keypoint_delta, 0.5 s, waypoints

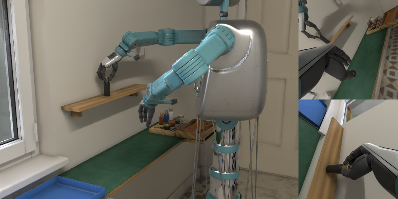R -211 278 1776, -20 93 32, -85 0 -52, 16, tips 15 30 124, 21 58 125, 4 63 125. L -17 435 1547, -10 97 24, 36 26 -90, 26, tips 15 -27 124, 21 -67 125, 4 -68 125. Base. Camera 678, 0 21 98, 100 1 0

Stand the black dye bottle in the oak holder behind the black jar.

R538477489488499492512499507t501511497i499493498m500495498 L500500500501501496498498504t500500501i500500500m500500500 B500501500
